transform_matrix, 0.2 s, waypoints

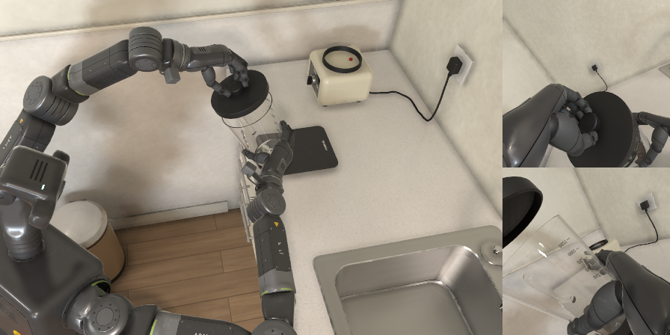R 635 -219 144, 48 83 -29, 86 -38 34, 96, tips 12 -8 123, 19 115 117, 2 113 122, -14 111 120, -28 108 100. L 605 -158 315, 29 -35 -89, -78 46 -43, 27, tips 14 -26 124, 21 -69 126, 4 -68 125, -12 -62 122, -27 -64 109. Camera -25 -629 970, 53 36 -77, 56 -83 0
right matrix: -0.168 0.863 0.476 0.635 0.410 -0.378 0.830 -0.219 0.896 0.335 -0.290 0.144; gripper: 0.096; thumb: 0.012 -0.008 0.123; index: 0.019 0.115 0.117; middle: 0.002 0.113 0.122; ring: -0.014 0.111 0.120; little: -0.028 0.108 0.100
left matrix: -0.560 -0.777 0.288 0.605 -0.816 0.457 -0.355 -0.158 0.144 -0.433 -0.890 0.315; gripper: 0.027; thumb: 0.014 -0.026 0.124; index: 0.021 -0.069 0.126; middle: 0.004 -0.068 0.125; ring: -0.012 -0.062 0.122; little: -0.027 -0.064 0.109

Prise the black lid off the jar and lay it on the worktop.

right matrix: -0.173 0.861 0.478 0.634 0.409 -0.379 0.831 -0.220 0.896 0.339 -0.286 0.147; gripper: 0.092; thumb: 0.018 0.040 0.122; index: 0.020 0.103 0.121; middle: 0.005 0.095 0.124; ring: -0.013 0.098 0.124
left matrix: -0.560 -0.777 0.288 0.603 -0.816 0.457 -0.354 -0.156 0.143 -0.433 -0.890 0.320; gripper: 0.012; thumb: 0.016 -0.045 0.119; index: 0.020 -0.055 0.122; middle: 0.005 -0.060 0.122
